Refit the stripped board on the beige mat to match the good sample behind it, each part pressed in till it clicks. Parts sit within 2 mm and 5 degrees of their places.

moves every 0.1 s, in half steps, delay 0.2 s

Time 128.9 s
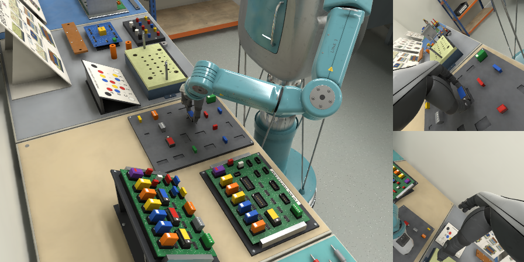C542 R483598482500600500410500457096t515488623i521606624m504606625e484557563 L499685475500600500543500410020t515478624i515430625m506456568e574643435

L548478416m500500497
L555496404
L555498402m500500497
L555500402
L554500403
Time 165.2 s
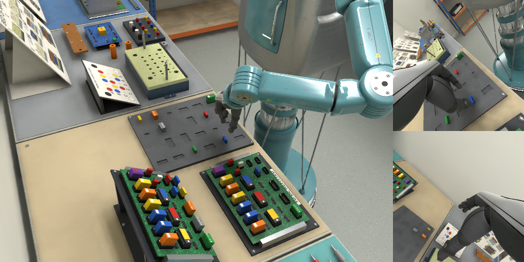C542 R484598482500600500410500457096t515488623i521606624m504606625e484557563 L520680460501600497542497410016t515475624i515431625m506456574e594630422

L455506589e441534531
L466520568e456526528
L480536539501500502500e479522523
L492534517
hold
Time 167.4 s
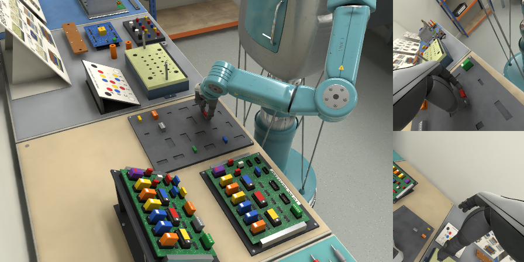C542 R484598482500600500410500457096t515488623i521606624m504606625e484557563 L508692482500600500543500410012t515472624i515435625m506456574e582641432

Lt500499500
Lt500494498i501506498m500500498
Lt501489497i502511496m500500497
Lt501488497i502512496m500500497
L500496500t501488497m500500497
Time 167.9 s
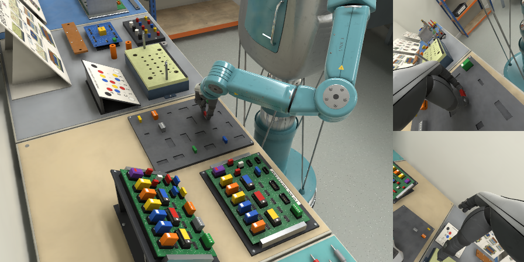C542 R484598482500600500410500457096t515488623i521606624m504606625e484557563 L508692482500600500543500410007t515469624i515439625m506456573e582641432

L500480500m500500497
L502458496501500502500m500500497
L508438483m500500497
L519432464
L533452438m500500497
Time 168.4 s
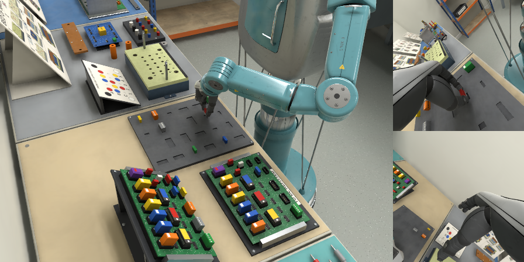C542 R483598482500600500410500457096t515488623i521606624m504606625e484557563 L509686481500600500543500410006t515468624i516440625m506456568e582638430

L546478417502498499500
L551494407503498501500
L553500406t502489497m500500497
L553502406502498499500
L552502404502498499500
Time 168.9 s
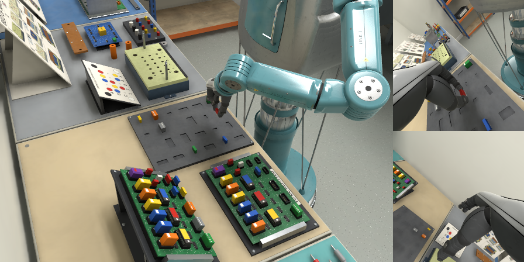C542 R484598482500600500410500457096t515488623i521606624m504606625e484557563 L519677462499600501544502410006t515468624i516440625m506456565e598627421

L552500404
L551502407
L547512414500498500500
L540524426
L524536456
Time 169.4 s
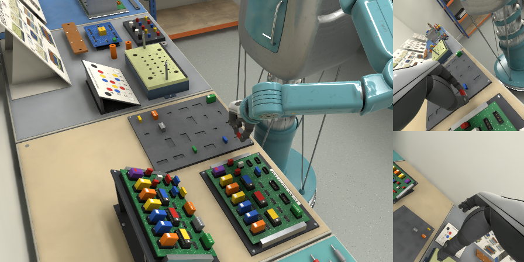C542 R484598482500600500410500457096t515488623i521606624m504606625e484557563 L532678437499600503545503411006t516469624i516440625m506456563e611615418

L510540482500500500500
L502528499
L500510500
hold
hold
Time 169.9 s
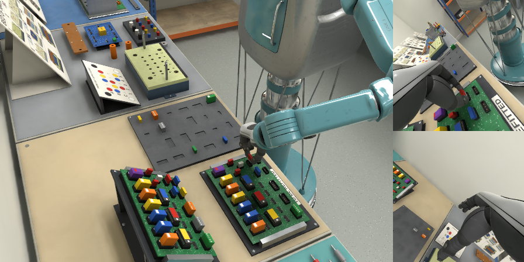C542 R483598482500600500410500457096t515488623i521606624m504606625e484557563 L537685429498600503546504411006t516469624i516440625m506456563e611617418

L498500501499500498500
L497502499
L497506499499502498500
L498508501
L500508500
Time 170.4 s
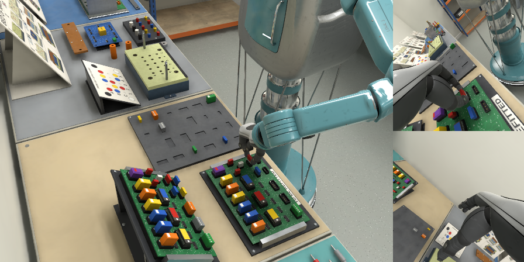C542 R484598482500600500410500457096t515488623i521606624m504606625e484557563 L536686429499600502545502411006t516469624i516440625m506456563e611618418

L500508500
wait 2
Lt500491498i501508498m500499500
Lt500497499i500503499m500499500
Lt500501500i500499500m500501500
Lt500501500i500499500m500501500
Lt500502500i500498500
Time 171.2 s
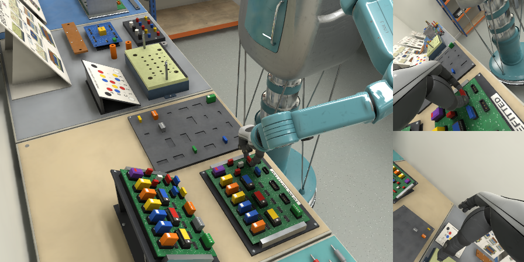C542 R484598482500600500410500457096t515488623i521606624m504606625e484557563 L536687429500600502545502411008t516470624i516439625m507456563e610619419

Lt500502500i500498500
Lt500503500i500497500
Li500497500m500500501
Li500497500m500501506
Li500497500m500500507
L502496499m500500506
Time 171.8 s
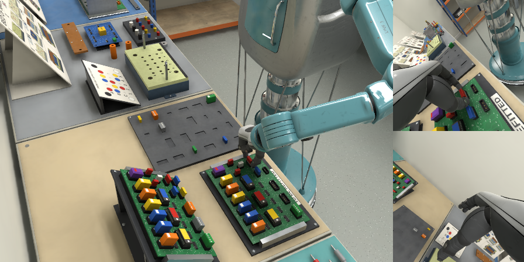C542 R484598482500600500410500457096t515488623i521606624m504606625e484557563 L536687429500600502545502411012t516473624i516436625m507456563e610619419

L502478499493500497500m500500502
L502462496486502493500m500500502
L507468486480504492500m500500502
L512488475480504492500t499501500
L510506479487502494500m500500502
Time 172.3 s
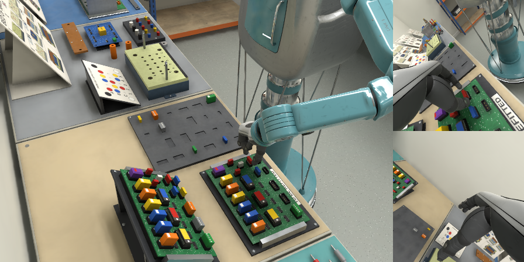C542 R484598482500600500410500457096t515488623i521606624m504606625e484557563 L537682428503600495544495410014t516474624i516432625m507457570e611615417

L505514492m500500502
L502520499m500500502
L501524497
L501532494i499498501
L505540492
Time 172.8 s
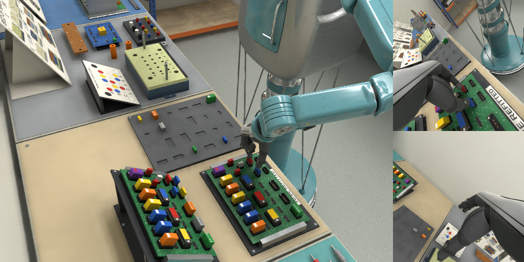C542 R484598483500600500410500457096t515488623i521606624m504606625e484557563 L538683425505599488543487411013t515474624i516435624m507457573e610615417

L506540491504500499500i498492503
L505538490508500502500i497490504
L505538490506500501500i497487505
Li497485505
Li497484504
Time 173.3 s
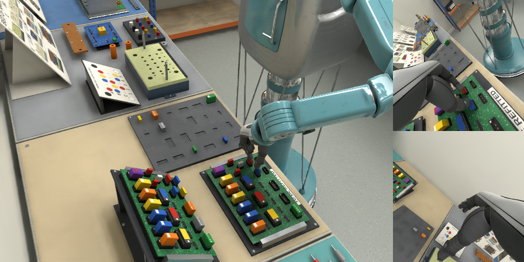C542 R484598483500600500410500457096t515488623i521606624m504606625e484557563 L538684426503600494543494410011t515474624i516440622m507457573e610617418

L505538492i497482504
Li496481504
Li496479504
Li496478504
Li496477504
L501534494i496476503
L494506499i496475503
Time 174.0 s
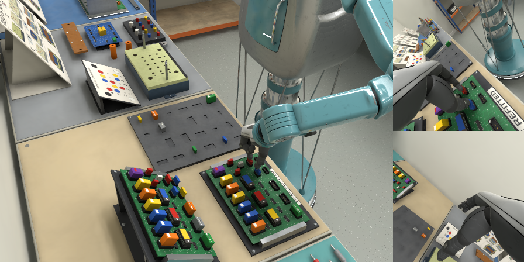C542 R484598483500600500410500457096t515488623i521606624m504606625e484557563 L538684425502600495543495410011t515474624i516439624m507457573e610616418

L481478508i496475502
L449472531498500501500i496478501
L423478550501500502500i501505499m500500501e445532503
L413492557i502516499
L408498553i503516499
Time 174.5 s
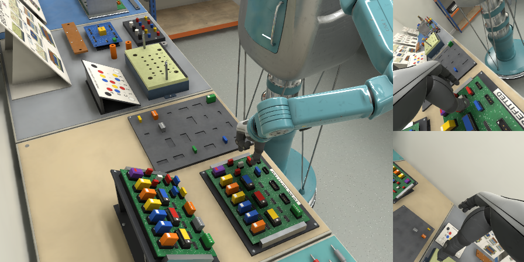C542 R483598482500600500410500457096t515488623i521606624m504606625e484557563 L531680429503600494542494410024t515475624i512413627m507457574e604620418

L407502556501500502500i502510499
L409500557
L409500557502500503500
L410500556
L410502556503498501500
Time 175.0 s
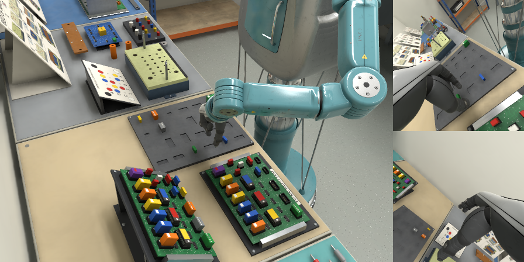C542 R484598482500600500410500457096t515488623i521606624m504606625e484557563 L507679444502600495543495410015t515475624i515431626m507457574e581630424

L409500557
L409500557502500503500
L410500556
L410500556502500503500
L410500556
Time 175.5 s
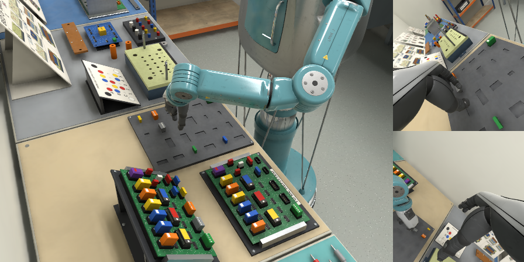C542 R483598482500600500410500457096t515488623i521606624m504606625e484557563 L483679460502600498543497410015t515475624i515431626m507457574e558632435

L412504555501500502500
L419510551501500502500
L442526536
L469538518
L489530505
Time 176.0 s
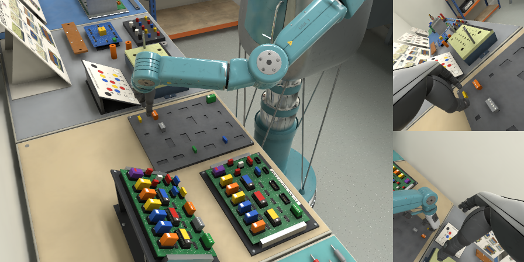C542 R483598482500600500410500457096t515488623i521606624m504606625e484557563 L461681474501600500543499410015t515475624i515431626m507457574e537627453

L497512499501500502500
hold
hold
L499514498
L501526497
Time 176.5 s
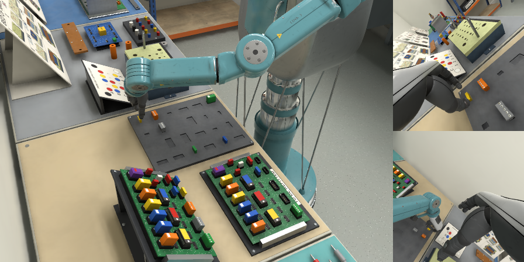C542 R484598482500600500410500457096t515488623i521606624m504606625e484557563 L459686475500600500543500409015t515475624i515431626m507457574e535627456

L500530500
L501524502
L501514502
hold
hold
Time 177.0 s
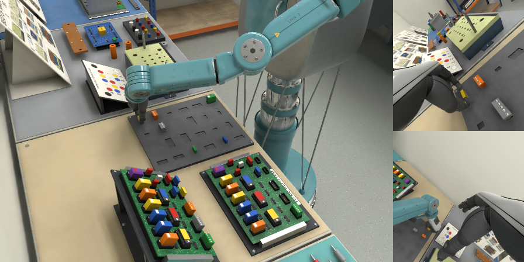C542 R483598482500600500410500457096t515488623i521606624m504606625e484557563 L459691475500600500543500410015t515475624i515431626m507457574e534627459

hold
Lt501497500i500505500
hold
Lt500496500i500506500
Lt500496500
Lt500496500
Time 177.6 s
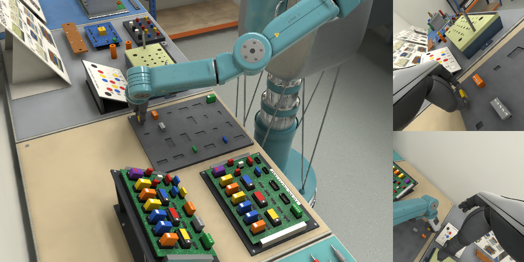C542 R484598482500600500410500457096t515488623i521606624m504606625e484557563 L459692475500600500543500410010t515472624i516436626m507457574e534627459

Lt500497499i500505499
Lt500493498i501510497m500500497
Lt501489496i502514495
L499490498t501488497i502512496m500500497
L499472498t501488497i502512496m500500497
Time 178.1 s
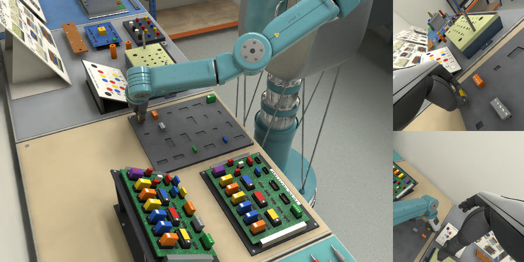C542 R484598482500600500410500457096t515488623i521606624m504606625e484557563 L459692475500600500543500410006t515469624i516440625m507457572e534627459

L507450496m500500497
L520432490500498500500m500500497e535502444
L543438474m500500497e554508429
L569462460e572518424
L587486450503500501500m500500497e587524429
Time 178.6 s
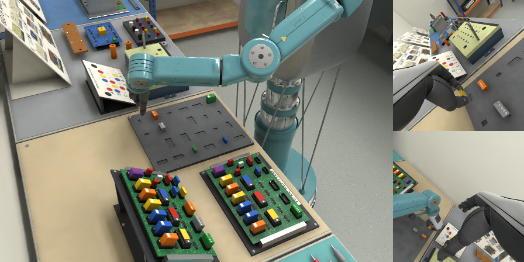C542 R483598482500600500410500457096t515488623i521606624m504606625e484557563 L463679472500600500544500410006t515469624i516440625m507457568e541628448

L592496447e592520435
L592500447503500501500m500500497
L590502448
L590500448
L592500447502498499500m500499499
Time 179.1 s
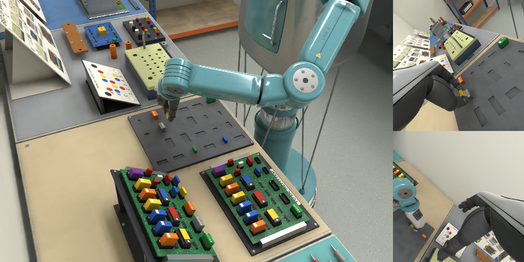C542 R484598482500600500410500457096t515488623i521606624m504606625e484557563 L486677459499600501544501410006t515469624i516440625m507456564e565633431

L592500447
L591500445502500499500
L591500445
L591502445502500499500
L592502447
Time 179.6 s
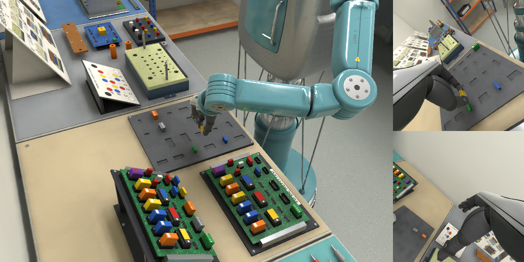C542 R483598482500600500410500457096t515488623i521606624m504606625e484557563 L510677444499600502545502411006t515469624i516440625m507456563e589629422

L590500448
L589500446502498499500
L591500445
L589506449
L579518453501500502500
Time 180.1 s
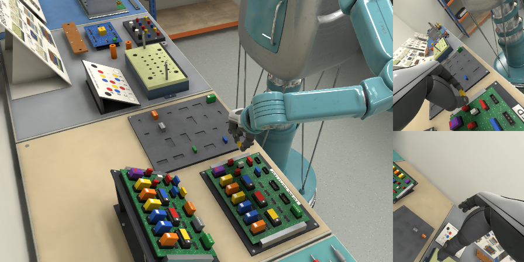C542 R484598482500600500410500457096t515488623i521606624m504606625e484557563 L534677430499600503546503411006t515469624i516440625m507456563e611616418

L558530464
L531540482e508496502
L509534496e496508501
L502518499e496508501
L500504500
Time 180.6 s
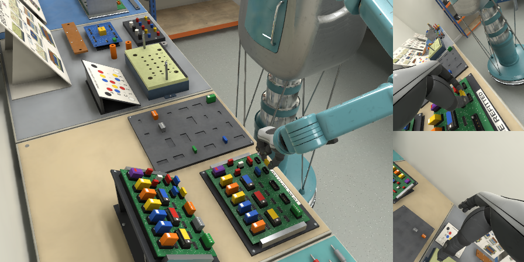C542 R483598482500600500410500457096t515488623i521606624m504606625e484557563 L547684423498600504546504411006t515469624i516440625m507456563e617609418

hold
hold
L498502501497500499500
L499504503494502499500
L499506503
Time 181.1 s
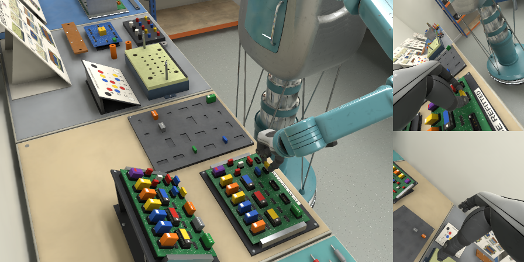C542 R484598482500600500410500457096t515488623i521606624m504606625e484557563 L547685423498600503546503411006t515469624i516440625m507456563e617610418

L498508501
L500508500
L500508500
hold
L500502500
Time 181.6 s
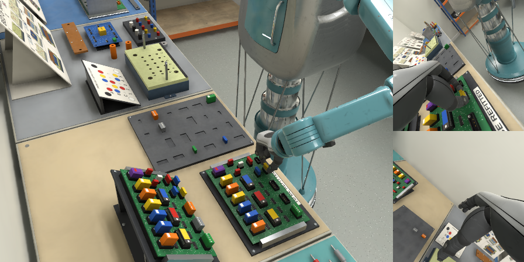C542 R484598482500600500410500457096t515488623i521606624m504606625e484557563 L547687423498600501545501411006t515469624i516440625m507456563e617611418

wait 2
Lt501494498i501505498
Lt500501500i500501500
Li500499500
Lt500501500i500498500
Lt500502500i500498500
Lt500503500i500497500
Lt500503500i500497500
Li499496500m500500502
Lm499500506
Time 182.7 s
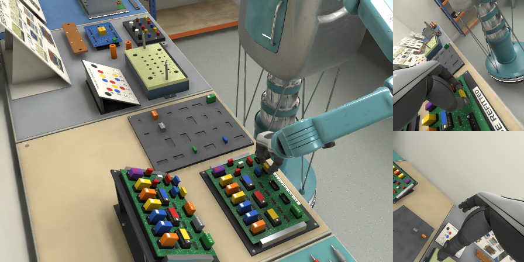C542 R484598482500600500410500457096t515488623i521606624m504606625e484557563 L547687423499600501545501411012t515473624i516437625m507456563e617611418

Lm499500507
L500488500496500498500i500499500m500500504
L500468500490502495500m500500502
L503464491485502491500m500500502
L511480476481502489500
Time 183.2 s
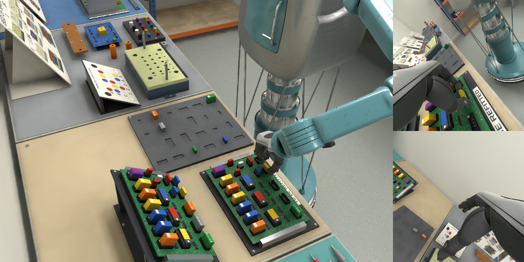C542 R484598482500600500410500457096t515488623i521606624m504606625e484557563 L547685423500600499545499411015t515474624i515433625m506456569e617609417

L511498473485502491500m500500502
L506510484m500500502
L501516494m500500502
L502522499m500500502
L502530496m500500502
